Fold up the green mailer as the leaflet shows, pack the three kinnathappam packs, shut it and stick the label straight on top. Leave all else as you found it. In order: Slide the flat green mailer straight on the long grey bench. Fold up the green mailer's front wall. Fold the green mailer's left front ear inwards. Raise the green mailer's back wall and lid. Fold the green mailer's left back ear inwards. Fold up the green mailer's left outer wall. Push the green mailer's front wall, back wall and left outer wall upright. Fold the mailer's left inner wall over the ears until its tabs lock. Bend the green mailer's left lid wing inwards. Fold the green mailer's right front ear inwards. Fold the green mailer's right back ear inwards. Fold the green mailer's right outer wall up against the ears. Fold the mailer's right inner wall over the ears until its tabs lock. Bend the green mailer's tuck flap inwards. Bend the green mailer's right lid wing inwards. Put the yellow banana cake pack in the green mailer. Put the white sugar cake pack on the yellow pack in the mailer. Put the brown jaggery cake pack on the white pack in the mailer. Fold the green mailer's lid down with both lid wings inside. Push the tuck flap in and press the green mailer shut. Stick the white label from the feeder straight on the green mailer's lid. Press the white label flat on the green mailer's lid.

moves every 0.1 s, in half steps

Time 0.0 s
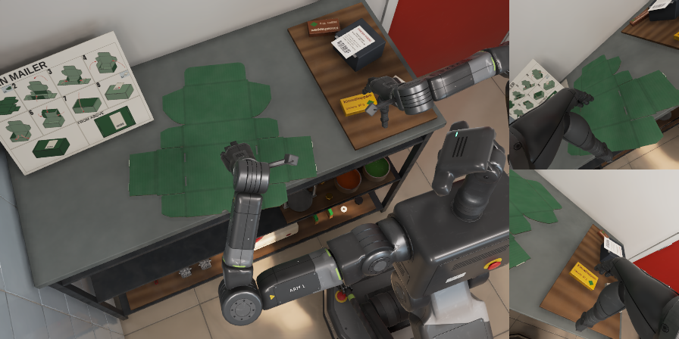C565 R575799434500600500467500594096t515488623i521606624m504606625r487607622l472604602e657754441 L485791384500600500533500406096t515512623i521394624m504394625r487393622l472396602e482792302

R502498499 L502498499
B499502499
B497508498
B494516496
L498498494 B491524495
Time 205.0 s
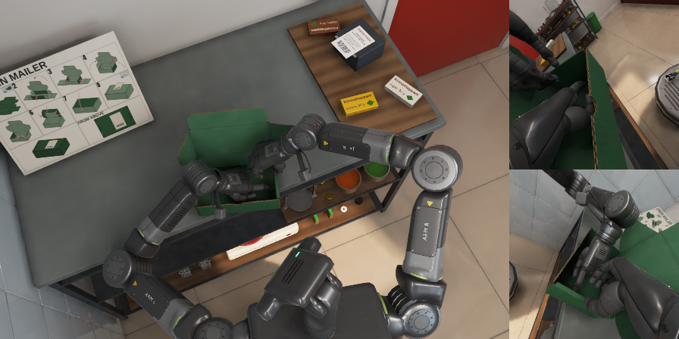C565 R499809390501600501400501494027t514525624i521567625m504567625r488568622l473570610e590742361 L478835381493600498407493464000t532417587i524357597m505460564r490463559l478463554e407811325

R501496498499496502500 L502504499i504495493e498492501
R501490498t503512498 L502504499i506496495
R496490499499498504500 Li506499499
R493494498 Li506502503
R496504499t500497501 Li502505507
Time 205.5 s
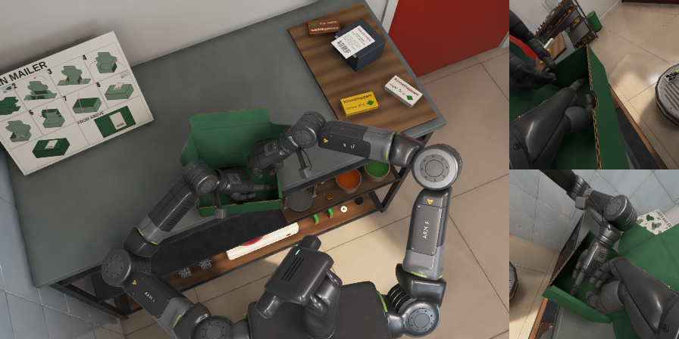C565 R498808390500600500400500492015t516537622i521567625m504567625r488568622l473570610e590743362 L478835382493600497407492463000t532417587i530354593m505460564r490462559l478463554e407810325

R499510498t499491502 Li499505507
R501514498t499490502 L501504496499500502500i496508510
R502516499 Li493506507
R502516499 Li493502502
R502516499t499497500 Li493498497
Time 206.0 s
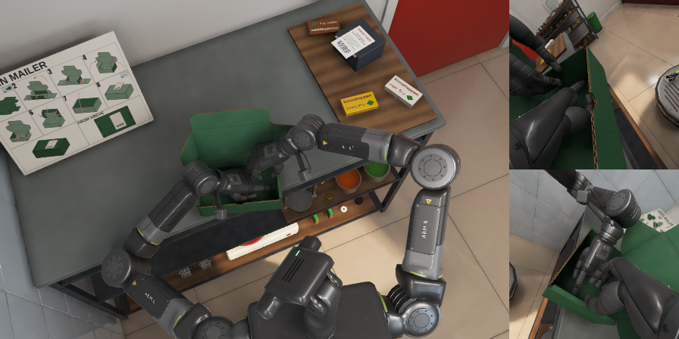C565 R498812390499600500400499492023t516529624i521567625m504567625r488568622l473570610e590744363 L478835381493600497407493463000t532417587i525355595m505460564r490462559l478463554e407810324

R502510499 L496504501i495497495
Rt499495500 L498502501i498498496
Rt499495501 Li504500500
Li508506507
Rt500496501 Li510512513
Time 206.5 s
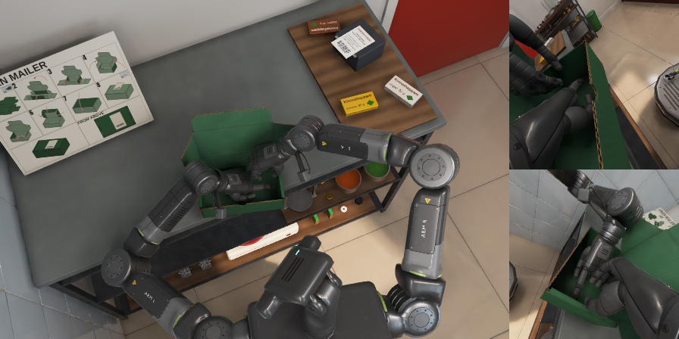C565 R498813390500600500400500492026t515526624i521567625m504567625r488568622l473570610e590745363 L477835381492600497407492463000t532417587i528353592m505460564r490462559l478463554e407810324

Li509513514
Li506511511
L504496493499498502500i501508509
L509486487499494504500i496508509
L513484486499492504500i491506507
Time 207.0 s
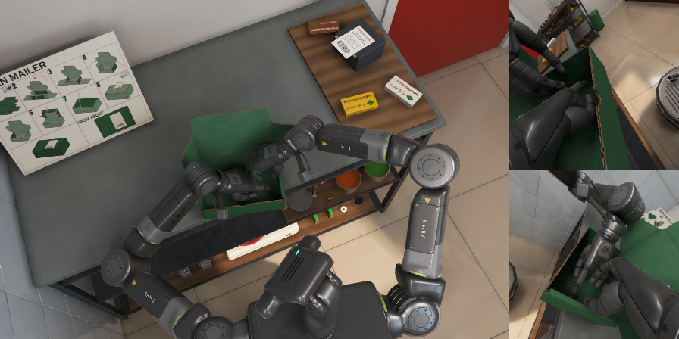C565 R498813390500600500400500492026t515526624i521567625m504567625r488568622l473570610e590745363 L479833380493600497409492460000t532417587i530361602m505460564r490463559l478463554e407810325

L515492494i487502502
R501498498500496500500 L512504499i488496495
R499498496500492500500 L508514500i492491488
R499486496500492500500 L504516499i501490488
R500468500t500501500 Li511491488
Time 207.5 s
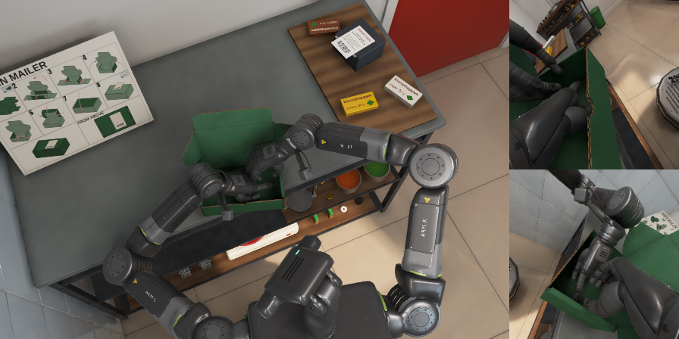C565 R497812390500600500401500488028t515524625i521567625m504567625r488568622l473570610e589745363 L480835380492600496409491459000t532417587i519352591m505460564r490462559l478463554e408810325

R510464506t500502500 Li513496494
R523476508 Li513501501
R525490508 Li507502503
Rt500501500 Li499502503
Li493503504
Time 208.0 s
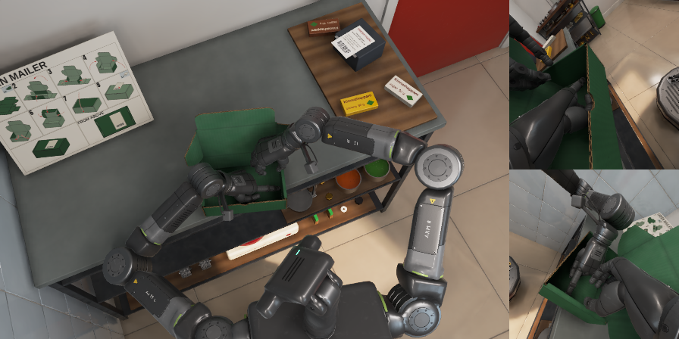C565 R501808392500600500401500488026t515526625i521567625m504567625r488568622l473570610e592745362 L480835380492600496409491459000t532417587i532352591m505460564r490462559l478463554e408810325

Li488503504
Li487505505
Li490508508
Li497509510
Li506510511
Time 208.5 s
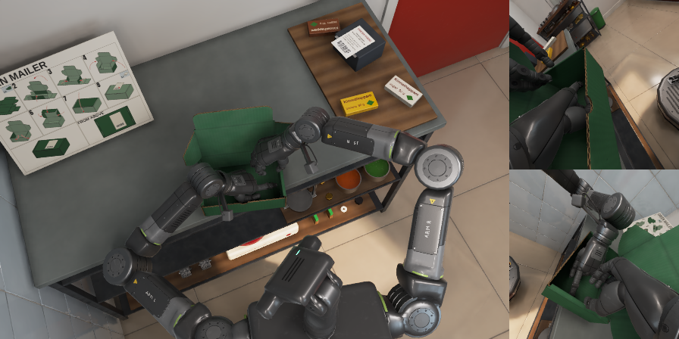C565 R501808392500600500401500488026t515526625i521567625m504567625r488568622l473570610e592745363 L481834380493600497409492459000t532417587i519357596m505460564r490463559l478463554e408810325

R506498498 Li511510511
R508500500 Li511510509
R508506498 L499506496i512509508
R503512497 Li512507505
R501514498 Li510504503
